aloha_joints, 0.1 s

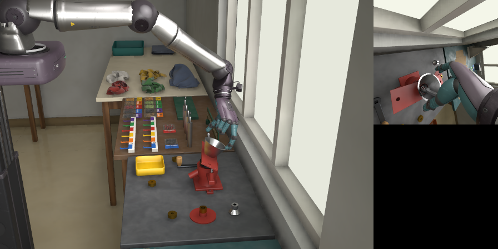R joints -1 91 26 37 120 -71 -98, 666 22 185, -43 0 -90, 50 -83 -24, 96, tips 15 -11 123, 24 104 125, 6 104 125, -10 40 66, -21 39 60. Torso joints 976. Base. Camera 423 -1215 751, 10 92 -38, 99 -10 0
[-0.023, 1.597, 0.450, 0.643, 2.089, -1.245, -1.711, 1.00, 0.015, -0.011, 0.123, 0.024, 0.104, 0.125, 0.006, 0.104, 0.125, -0.010, 0.040, 0.066, -0.021, 0.039, 0.060, 0.976, 0.000, 0.000, 0.000]

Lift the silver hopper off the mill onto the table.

[-0.021, 1.603, 0.448, 0.651, 2.086, -1.234, -1.702, 1.00, 0.015, -0.011, 0.124, 0.025, 0.104, 0.125, 0.006, 0.105, 0.126, -0.010, 0.040, 0.065, -0.021, 0.039, 0.060, 0.976, 0.000, 0.000, 0.000]
